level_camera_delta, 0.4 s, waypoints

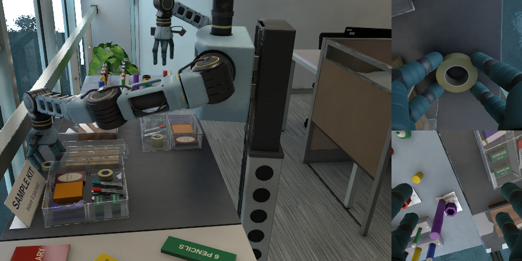R -117 390 1523, 0 100 0, -22 0 -98, 90, tips 19 -53 131, 19 53 131, -19 53 131, -19 -53 131. L -459 635 1065, 0 100 0, -100 0 1, 28, tips 19 22 131, 19 -22 132, -19 -22 131, -19 23 131. Base. Camera 1451, 2 42 91, 100 -4 0

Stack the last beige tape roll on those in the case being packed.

R500500500t500500500m500500500r500499500 L501494500500500500480t500490497i500516494m500515495r500484495 B500500500
